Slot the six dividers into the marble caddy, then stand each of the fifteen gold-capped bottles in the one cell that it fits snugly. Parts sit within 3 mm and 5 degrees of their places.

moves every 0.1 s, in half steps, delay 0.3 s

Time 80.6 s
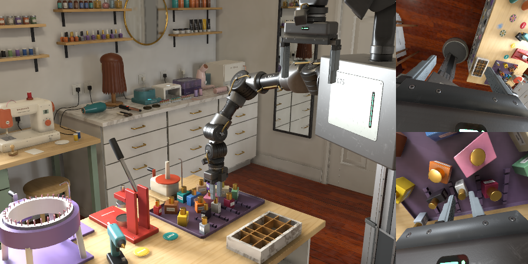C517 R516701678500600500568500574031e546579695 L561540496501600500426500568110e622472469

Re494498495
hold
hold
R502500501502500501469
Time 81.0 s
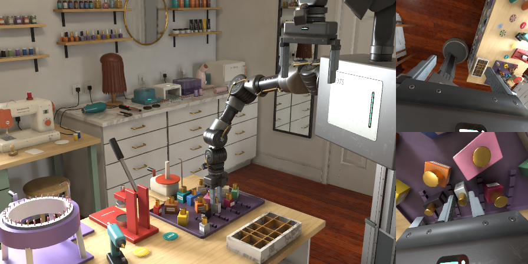C517 R515706678500600500568500574031e545583692 L560540496501600500426500568110e622472469

hold
R500500500500500500500
hold
hold
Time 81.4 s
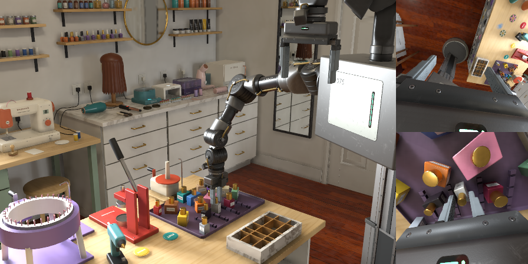C517 R516706678500600500568500574031e544582692 L560540496501600500426500568110e622472469

hold
R500496500
R500478500
R501454498
R503430493
R510418485500502500500
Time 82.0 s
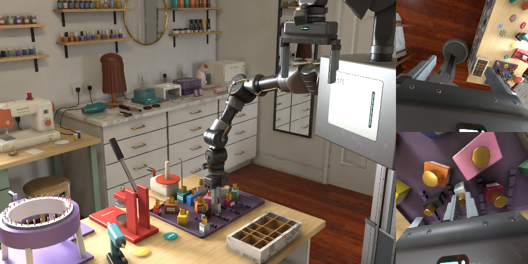C517 R515705678500600500568500574017e544582692 L560540496501600500426500568110e622472469

R516418464500504500500
R527428444501506498500
R534442422500506497500
R540456409498506499500
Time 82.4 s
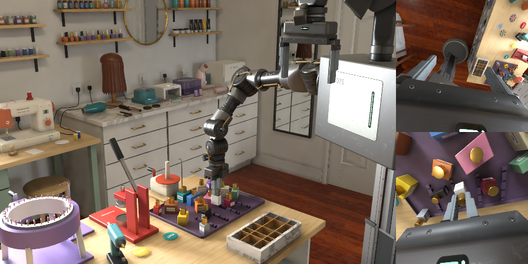C517 R516693677499600500568500573017e548574698 L560540496501600500426501568110e622472469

R543468399500506500500
R546476398500506500500
R547482397498506499500e450514457
R547486397500506497500e440518450
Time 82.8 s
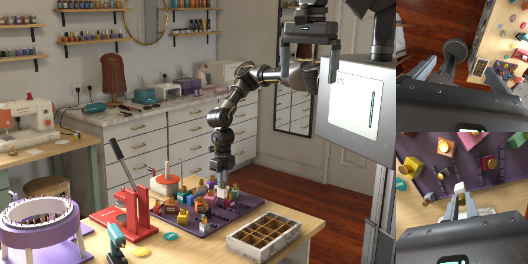C517 R522680663500600500571500570017e550570700 L560540496501600500426501568110e622472469

R546492395501506498500e432528435
R544500397500506500500e433540423
R542512403500506500500e435546415
R540524412498506499500e443546411
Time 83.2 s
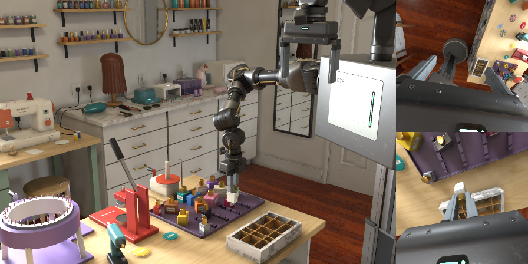C517 R532676642500600500574500567017e541573692 L561540496501600500426501568110e622472469

R534540432498506499500
R522550454500506500500
R512550479
R503542493
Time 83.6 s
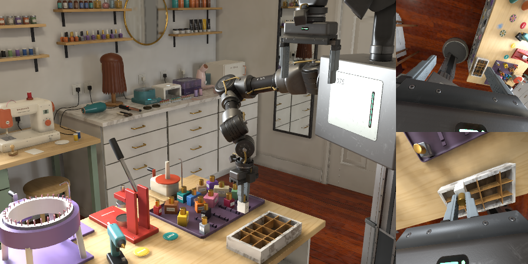C517 R540678622500600500577500564017e528582675 L560540496501600500426500568110e622472469

R500526500
hold
hold
hold
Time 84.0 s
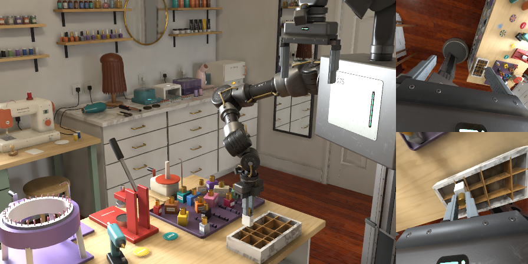C517 R543688616500600501579500562017e526590668 L560540496501600500426500568110e622472469

hold
R501508498
R503518500
R503526500
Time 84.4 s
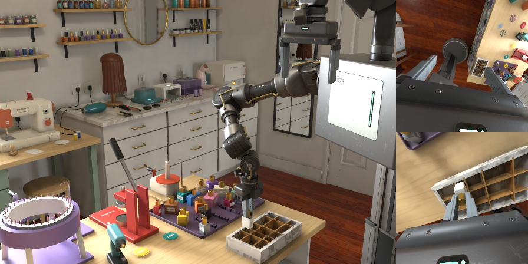C517 R543690616500600500579500562017e526591668 L560540496501600500426500568110e622472469

R500532500
R500536500
R500540500
R500534500
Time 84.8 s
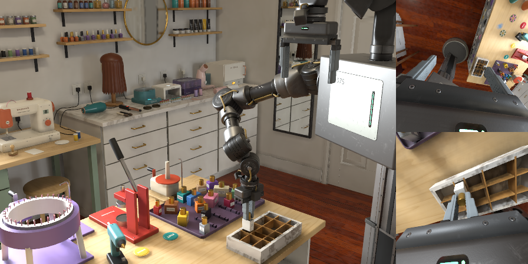C517 R544693615500600500578500562017e527593667 L560540496501600500426500568110e622472469

R500526500
R500512500
R500504500
hold
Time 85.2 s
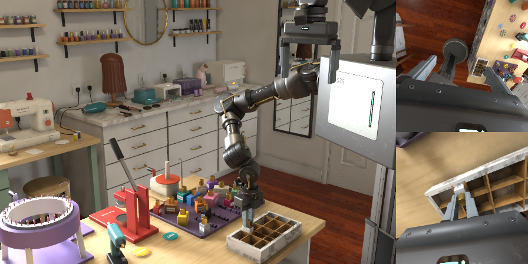C517 R543700615500600500578500562017e529597667 L560540496501600500426500568110e622472469

hold
R500500500500500500510
R500500500500500500508
hold
hold
